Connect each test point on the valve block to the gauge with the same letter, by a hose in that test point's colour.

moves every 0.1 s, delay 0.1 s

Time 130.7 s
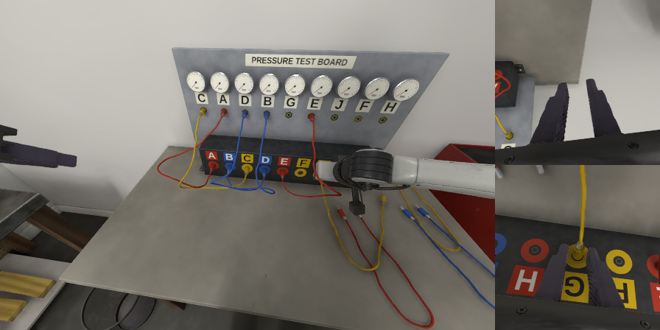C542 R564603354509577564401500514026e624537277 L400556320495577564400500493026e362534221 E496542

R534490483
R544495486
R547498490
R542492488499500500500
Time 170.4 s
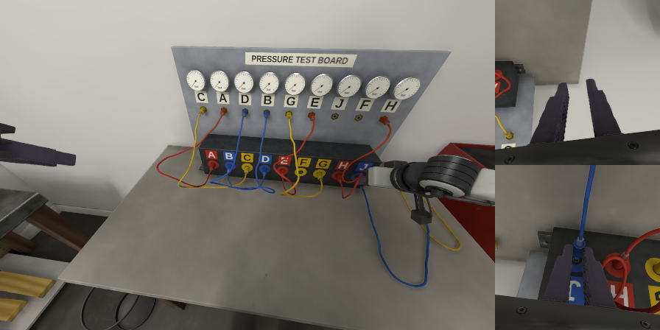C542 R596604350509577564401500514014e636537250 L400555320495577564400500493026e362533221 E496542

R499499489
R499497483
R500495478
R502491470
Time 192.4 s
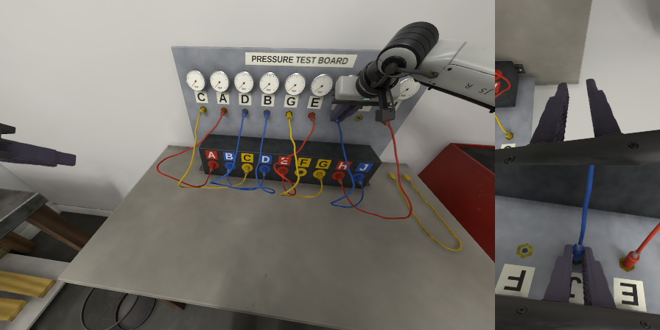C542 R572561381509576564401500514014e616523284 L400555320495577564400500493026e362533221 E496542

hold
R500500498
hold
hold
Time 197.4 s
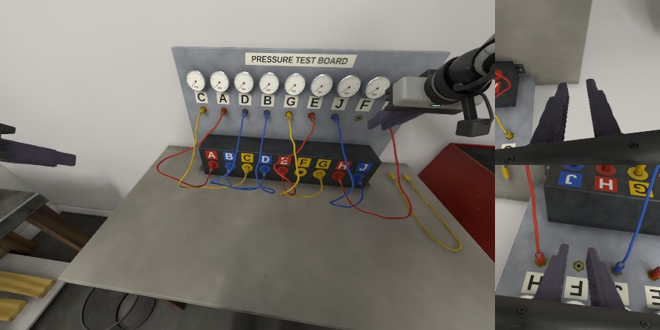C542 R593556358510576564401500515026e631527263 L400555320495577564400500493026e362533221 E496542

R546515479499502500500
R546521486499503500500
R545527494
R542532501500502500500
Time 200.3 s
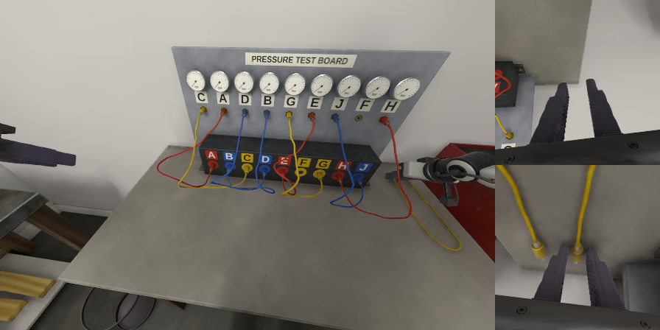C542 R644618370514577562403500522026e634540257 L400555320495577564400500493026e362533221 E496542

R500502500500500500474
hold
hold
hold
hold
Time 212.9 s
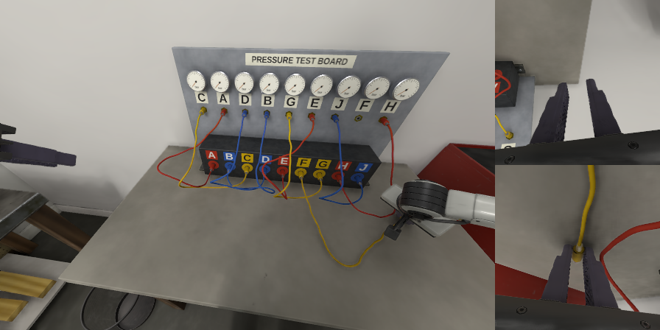C542 R625618325557577530454500589015e635536255 L400556320495577564400500493026e363533221 E496542

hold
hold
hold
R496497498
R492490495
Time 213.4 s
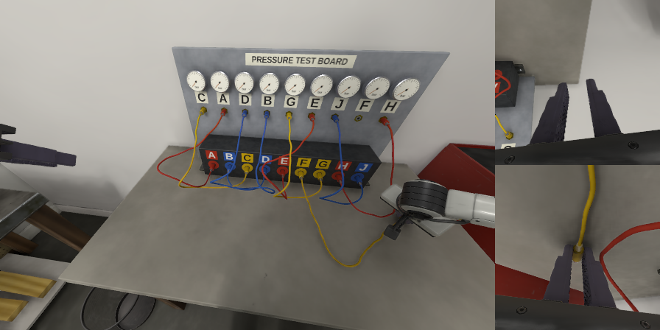C542 R625618325557577530454500589014e635536255 L400556320495577564400500493026e362533221 E496542

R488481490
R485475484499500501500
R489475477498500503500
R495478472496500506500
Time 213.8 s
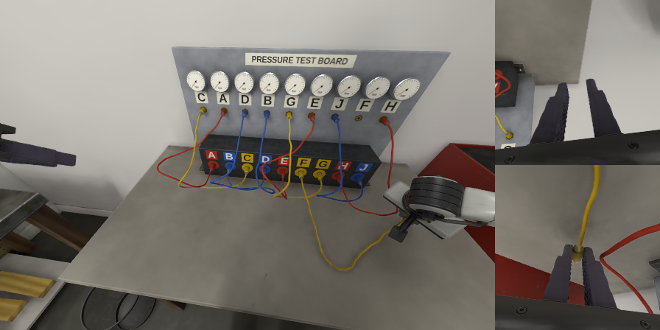C542 R620609319555578530453499588015e636536251 L400556320495577564400500493026e362533221 E496542

R497480472495498508500
R497481475494495509500
R494480483494492509500e500512469
R491479491494488508500
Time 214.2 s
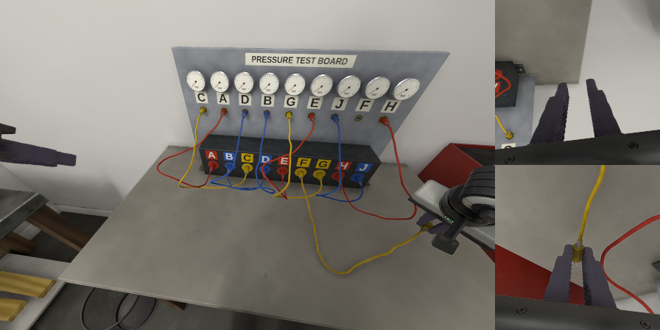C542 R618600308543586526448500586014e638539235 L400556320495577564400500493026e362533221 E496542

R488477499495485506500
R487475506497484504500
R484474516501484500500
R482474526505484496500
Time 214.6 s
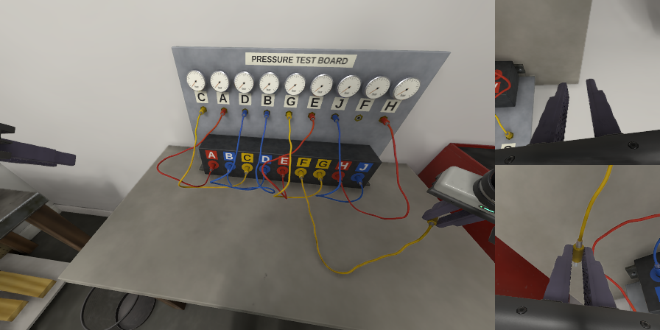C542 R612589308529591529430499572014e638541230 L400555320495577564400500493026e362533221 E496542

R481474531507484495500
R481474532508484495500
R480474534507484495500
R479473537507484496500
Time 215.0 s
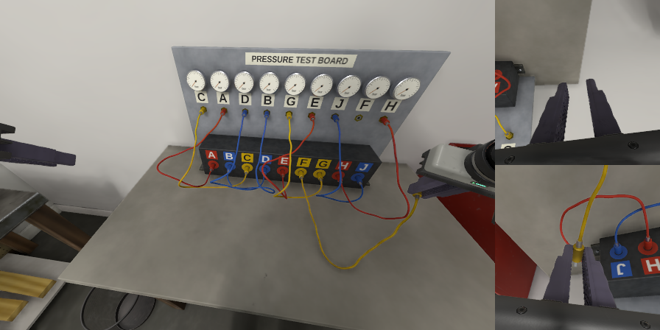C542 R604578322527585545415499553014e638537238 L400555320495577564400500493026e362533221 E496542

R478473542506484497500
R479474544506483498500
R480476546505484498500e494485524
R482479547505486499500e492483524
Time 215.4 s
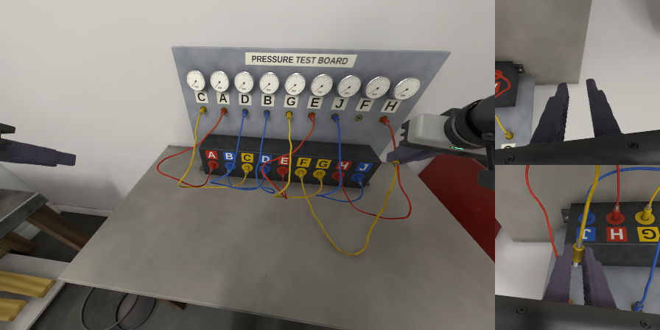C542 R594566340517580558405499530014e636531250 L400555320495577564400500493026e362533221 E496542

R487484547504489499500e491484524
R493490545503492500500
R499496543502495500500
R503500540
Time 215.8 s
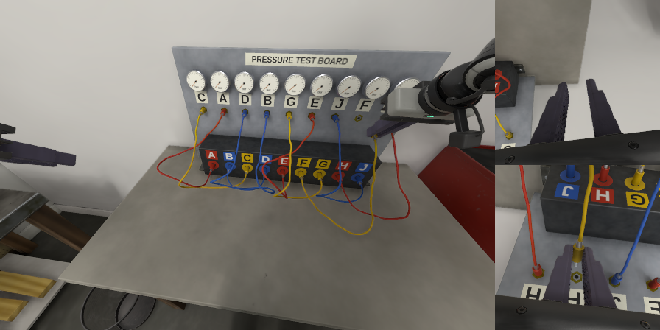C542 R589560360509577563401499515014e632524261 L400555320495577564400500493026e362533221 E496542

R504502530
R503502519500500500500
R503501508
hold
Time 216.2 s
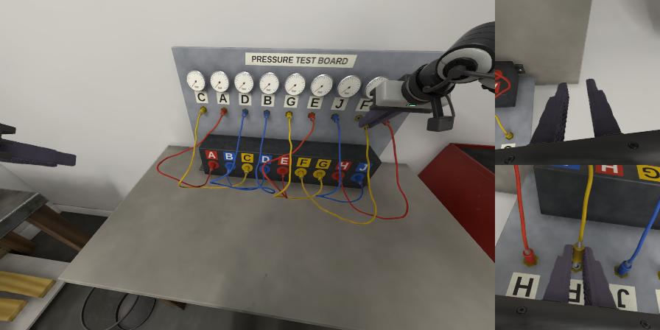C542 R590561372508577563401499514014e628522268 L400556320495577564400500493026e362533221 E496542

hold
R500501500
hold
R500500501499500500500
R500500501497500500500
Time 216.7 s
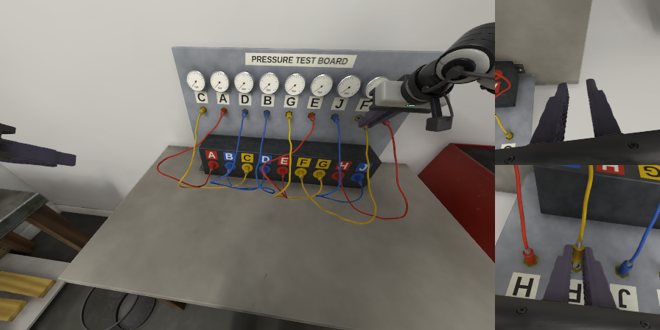C542 R590561372508577563401499514014e627522269 L400556320495577564400500493026e362533221 E496542

R500500502495500501500
R500500502495500501500
R500501502495500500500
R500500502495500500500
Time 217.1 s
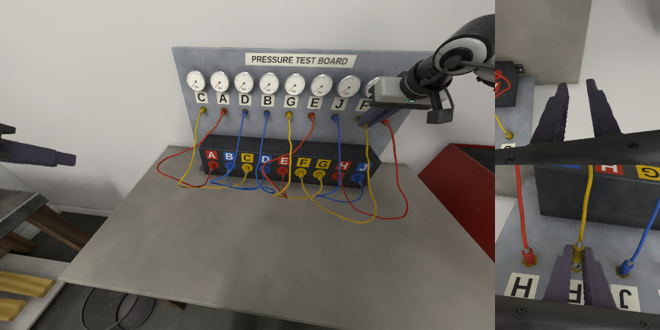C542 R590561373508581559401499514014e626521271 L400556320495577564400500493026e362533221 E496542

R500500502495500501500
R500500502495500501500
R500501502495500500500
R500501502494500500500
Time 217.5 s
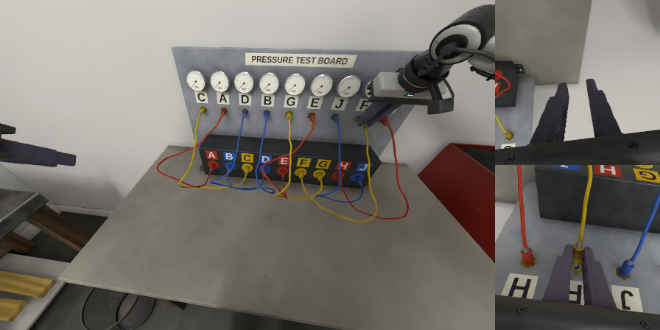C542 R590561374507585552401499514014e623519275 L400555320495577564400500493026e362533221 E496542

R500500502494500501500
R500500501495500501500
R500500502495500501500
R500500503495500500500
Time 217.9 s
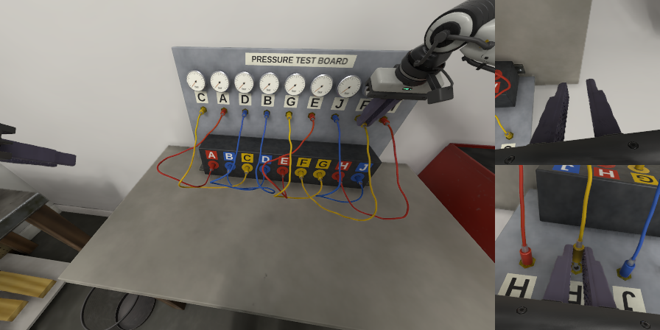C542 R590561374506589545401500514014e620517279 L400556320495577564400500493026e362533221 E496542

R499500505496500500500
R500500506497500500500
R501499508e493495505
R502499510
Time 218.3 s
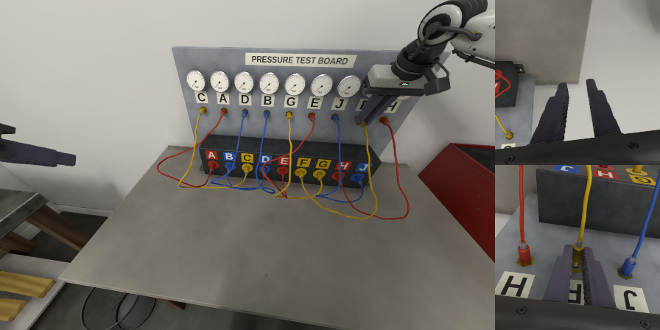C542 R590561376505592538401500514014e616516283 L400555320495577564400500493026e362533221 E496542

R502500511
hold
hold
R502500507
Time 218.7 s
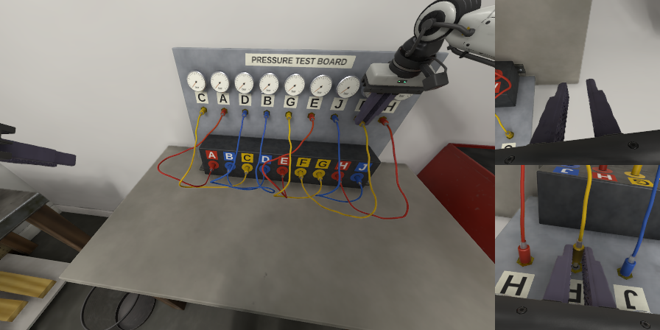C542 R590561377505593536401500513014e614515285 L400555320495577564400500493026e362533222 E496542

R501500503
R500500498
R499500494
R499500490
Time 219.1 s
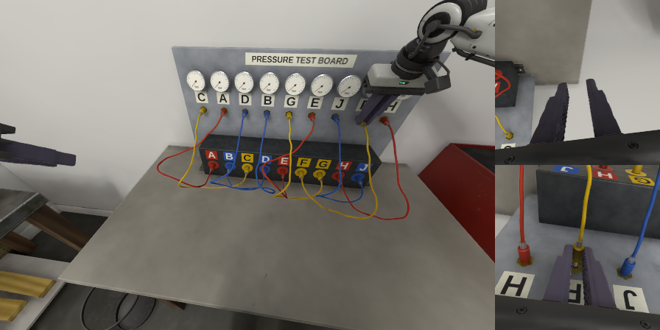C542 R590561375506592538401500514014e616515282 L400555320495577564400500493026e362533221 E496542

R499500491
R499500495
hold
hold
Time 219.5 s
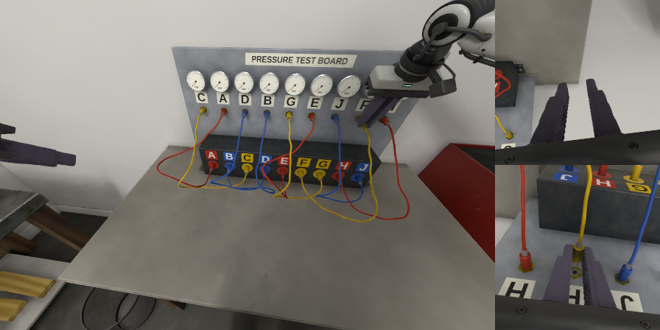C542 R590561372506592539401500514014e618516280 L400555320495577564400500493026e362533221 E496542

hold
R500499504499500500500
R501498508499500501500
R501498510
R501499509
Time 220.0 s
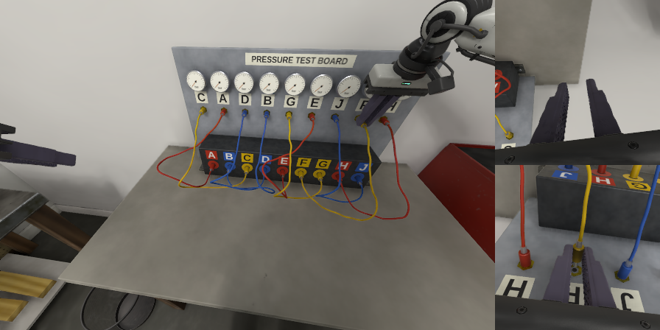C542 R590561374505592538401500514014e617515282 L400555320495577564400500493026e362533221 E496542

R501500509
R501500508
hold
hold
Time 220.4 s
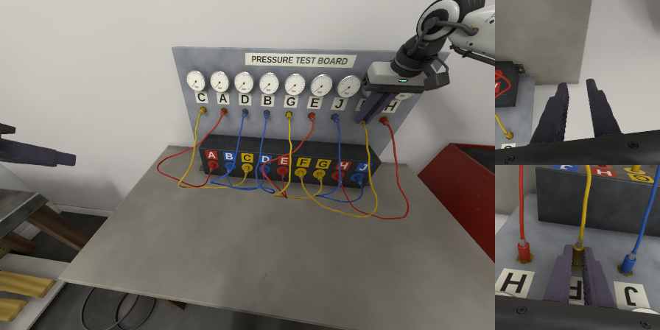C542 R590561377505593537401499514014e614515285 L400555320495577564400500493026e362533221 E496542

hold
R502499509
R502499513
R502499515
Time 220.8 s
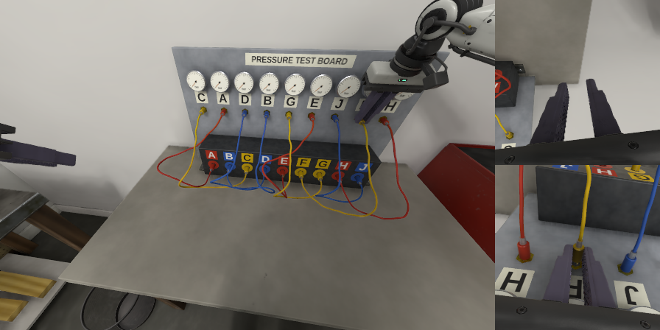C542 R590561378504593537401499514014e613515285 L400555320495577564400500493026e362533222 E496542

R503499518
R503499520
R504499522
R504499522506501499500
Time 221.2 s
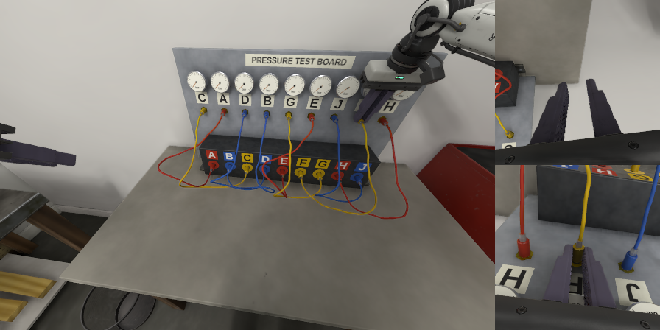C542 R590561380504594533401500513014e610515289 L400555320495576564400500493026e363533222 E496542

hold
hold
R502499513
R501500507
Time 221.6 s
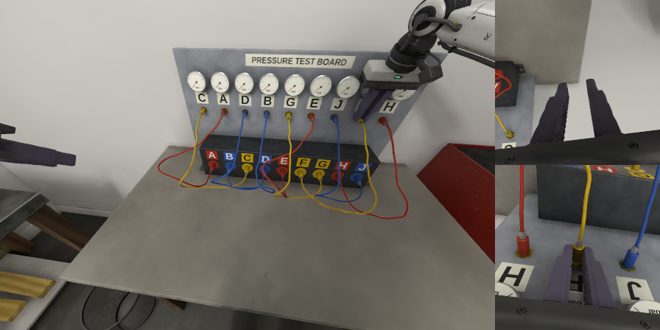C542 R591561381504595532401500513014e609515290 L400555320495576564400500493026e363533222 E496542

R501500503
R500500501
R500499500
hold
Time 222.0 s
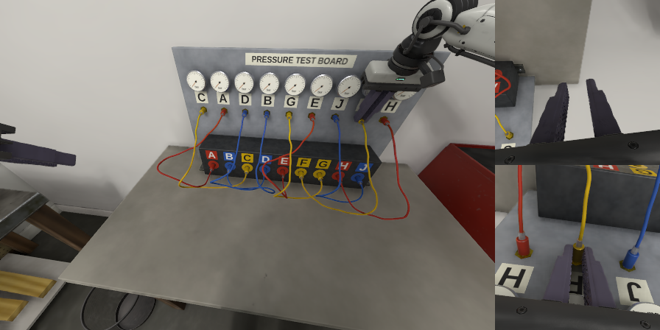C542 R591561379505593537401500514014e612515286 L400555320495577564400500493026e362533221 E496542

R500499500
hold
R500499500500500500512
hold
hold
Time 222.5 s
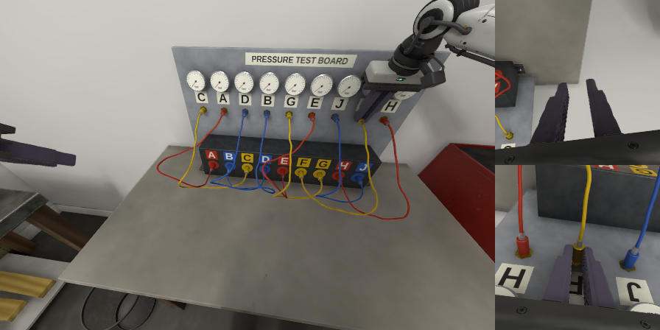C542 R591561379505593537401500514016e613515286 L400555320495577564400500493026e362533221 E496542

hold
hold
R500499498502500500500
R499496494505500499500
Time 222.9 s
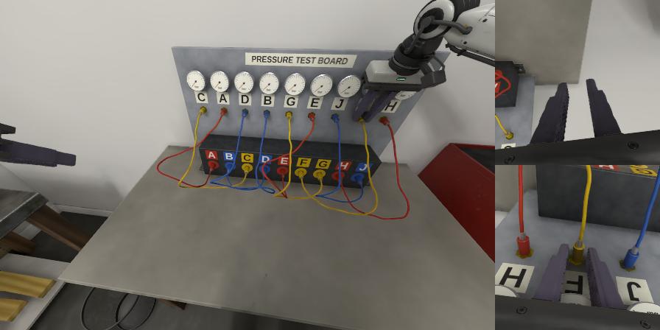C542 R591560379505593537401500514026e613515286 L400555320495577564400500493026e362533221 E496542

R499491488508500499500
R498488483511500498500
R497485476514499498500
R495485469515498498500
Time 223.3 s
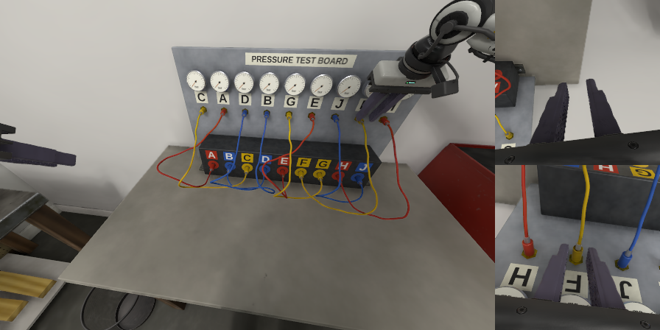C542 R590556373507586550401500514026e620516278 L400555320495577564400500493026e362533221 E496542

R494489461512495499500
R493495455508493500500
R493501452503491500500
R492505452500491500500
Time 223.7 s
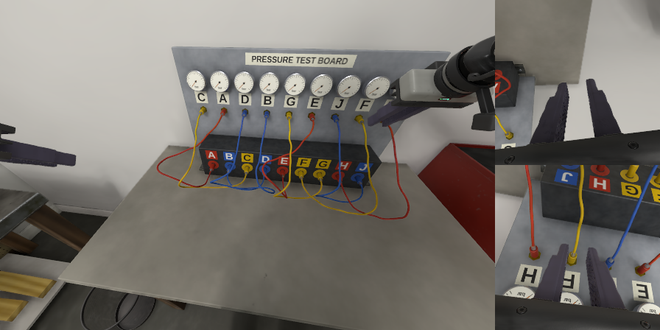C542 R587552356504576565400499506026e631523261 L400555320495577564400500493026e362533221 E496542

R493508455499491500500
R494508461499492500500
R495507472498495500500
R497505483498497500500
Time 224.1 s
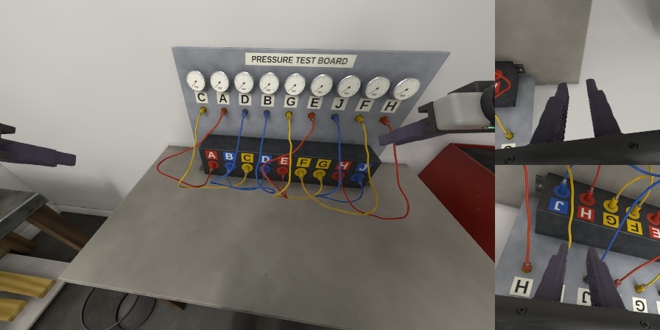C542 R585555338496576565400500494026e637532246 L400555320495577564400500493026e362533221 E496542

R498503493
R500501498
hold
hold
L505500503
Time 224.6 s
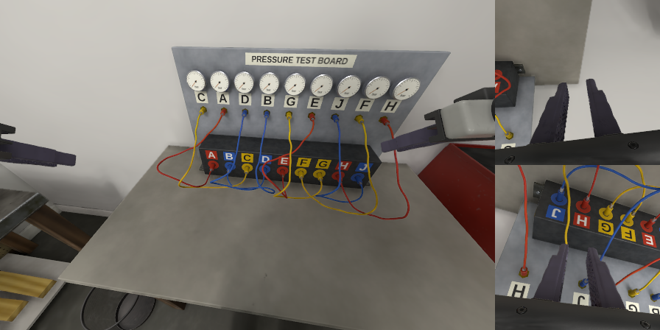C542 R584556334495577564400500493026e637533243 L400555320495577564400500493026e362533221 E496542

L512499508500501500500
L523499515500502500500
L533498521500503500500
L540498525500504500500
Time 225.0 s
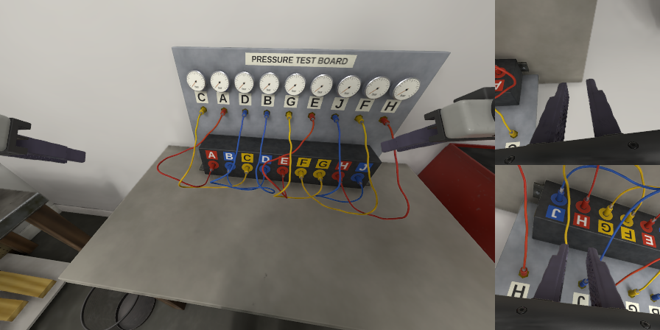C542 R584556335495577564400500493026e637533243 L406555324496577564400500494026e363531227 E496542

L543497527500504500500
L544497528500504500500
L544497528501504500500e519482544
L544497528501504500500e522482541
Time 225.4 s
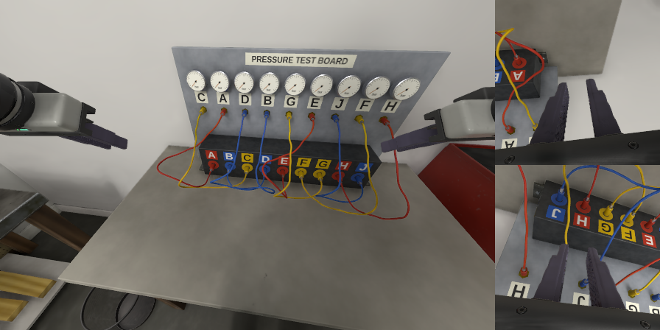C542 R584556335495577564400500493026e637533243 L424554335500577564400500500026e367523247 E496542

L544496528501504500500e525484540
L544497528500504499500
L544497528500504499500
L544496528501504500500
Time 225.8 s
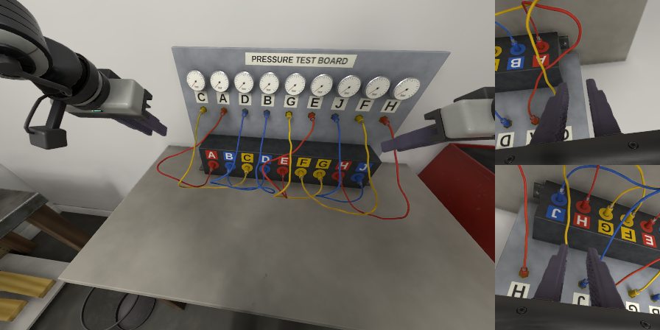C542 R584556335495577564400500493026e637533243 L443553348503577564400500506026e378516266 E496542

L545496527501504500500
L545496525501503500500
L546495522501502500500
L548494519501502499500
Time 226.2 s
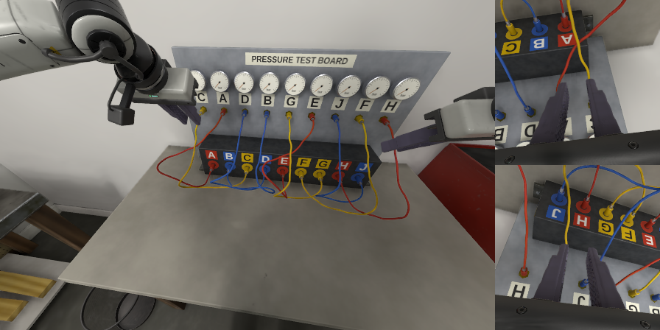C542 R584556335495577564400500493026e637533243 L463551360507577563401500511026e394512281 E496542

L549494517e542491520
L548496518
L545498520
L534505525
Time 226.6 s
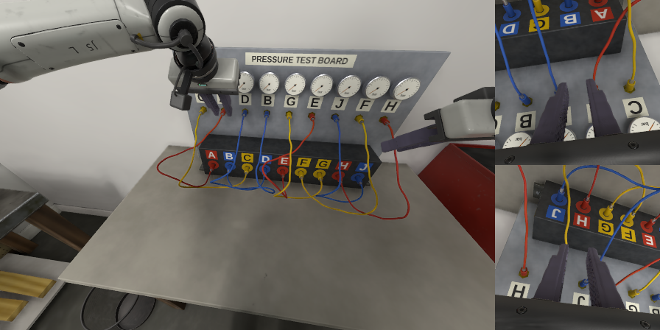C542 R584556335495577564400500493026e637533243 L484549368508577564401500512026e413509291 E496542

L522511530
L510512525
L503508517
L500504508
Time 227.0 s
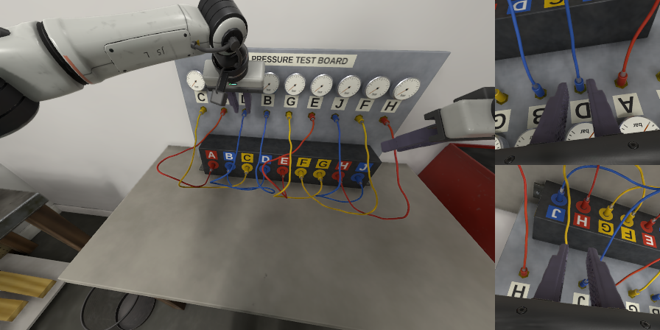C542 R584556334495577564400500493026e637533243 L495553379508577563401500512026e427511295 E496542

hold
hold
hold
L499502504
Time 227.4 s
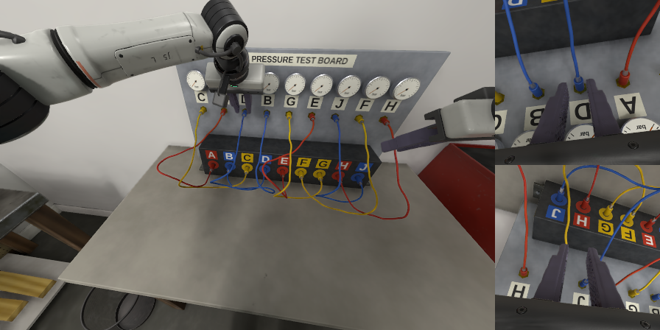C542 R584556335495577564400500493026e637533243 L495554381508576564401500513026e428512296 E496542

L500504509
L502507514500500501500
L502509516
L502510514
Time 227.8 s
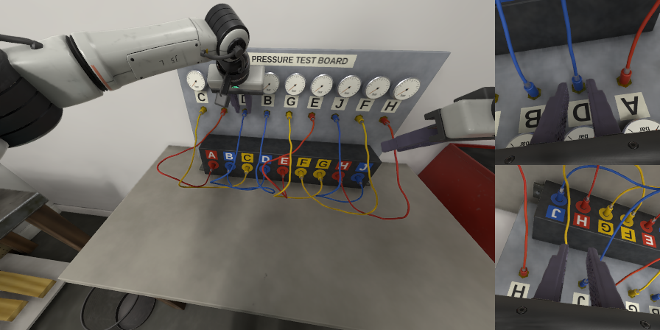C542 R584556335495577564400500493026e637533243 L495556386508577564401500513026e431514297 E496542

L501509509500500500500
L500508506
L501507503
L500505502
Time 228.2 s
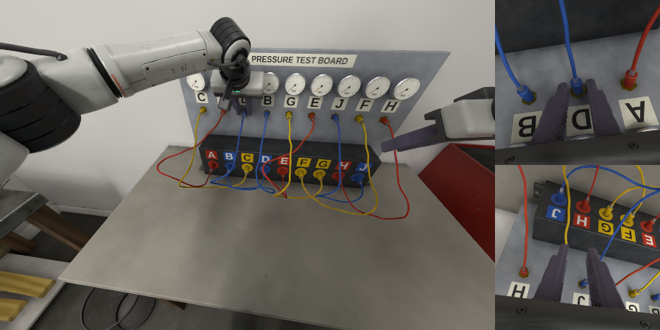C542 R584556335495577564400500493026e637533243 L496560390508577564401500513026e434516298 E496542

hold
hold
L500499500500500500474
hold
hold
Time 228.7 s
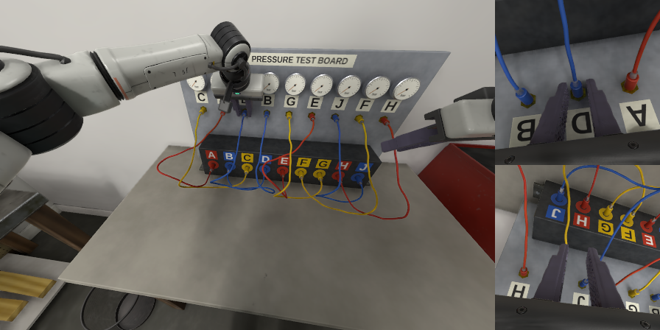C542 R584556335495577564400500493026e637533243 L496561390508577564401500513026e434517298 E496542

hold
hold
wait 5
L500500502
L501500505
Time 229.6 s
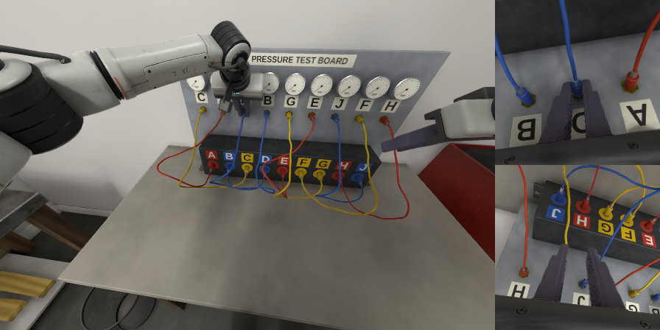C542 R584556335495577564400500493026e637533243 L496560390508577564401500513014e434517298 E496542

L501499510
L502499514
L502499517
L502499519
